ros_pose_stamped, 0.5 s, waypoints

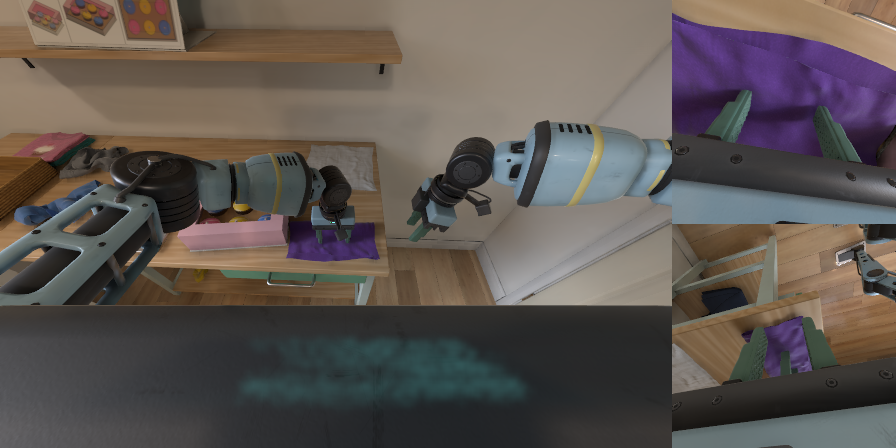R 423 -194 124, 3 21 -98, -100 9 -1, 40. L 467 6 18, -1 -1 -100, -1 100 -1, 70. Base. Head 0 52. Camera 89 0 574, 62 0 -79, 0 -100 0
right_pose: {position: {x: 0.4232, y: -0.1942, z: 0.1241}, orientation: {x: -0.671, y: 0.734, z: 0.069, w: 0.081}}
right_gripper: {position: 0.0398}
left_pose: {position: {x: 0.4665, y: 0.0063, z: 0.0182}, orientation: {x: 0.004, y: -1.000, z: 0.004, w: 0.005}}
left_gripper: {position: 0.0697}
base: {forward: 0.0000, left: 0.0000, turn_left: 0.000}
head: {pan: 0.000, tilt: 0.908}

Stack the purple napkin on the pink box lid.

left_pose: {position: {x: 0.4658, y: 0.0063, z: 0.0088}, orientation: {x: 0.004, y: -1.000, z: 0.004, w: 0.005}}
head: {pan: -0.001, tilt: 0.908}
